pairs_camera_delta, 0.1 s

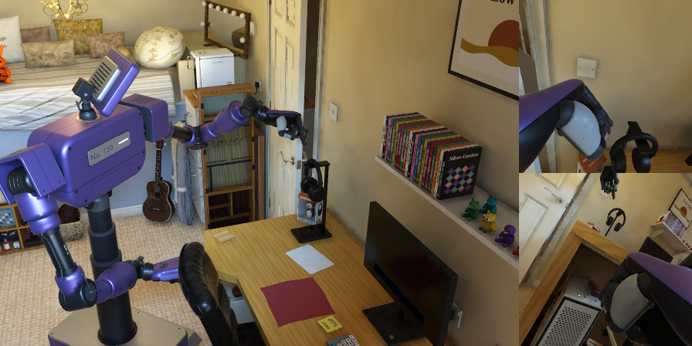R -335 559 2655, 62 61 50, 77 -59 -24, 0, tips 37 77 140, 31 82 217, 11 76 130, -17 70 116, -39 68 104. L 222 -160 2630, 49 84 -22, -83 38 -41, 0, tips 37 -77 140, 30 -84 218, 11 -76 130, -18 -70 116, -39 -68 105. Camera 2245, 0 -90 -44

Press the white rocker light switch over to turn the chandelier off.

R: position x=+0 y=+0 z=+0 thumb thumb_x=+0 thumb_y=+0 thumb_z=+0 index index_x=-1 index_y=+2 index_z=+1 middle middle_x=+0 middle_y=+0 middle_z=+0 ring ring_x=+0 ring_y=+0 ring_z=+0 little little_x=-1 little_y=+0 little_z=+0 | L: position x=+2 y=-25 z=+2 rotation rx=+0.0 ry=-6.3 rz=-5.3 thumb thumb_x=+0 thumb_y=+0 thumb_z=+1 index index_x=+0 index_y=+0 index_z=+0 middle middle_x=+0 middle_y=+0 middle_z=+0 ring ring_x=+0 ring_y=+0 ring_z=+0 little little_x=+0 little_y=+0 little_z=+0
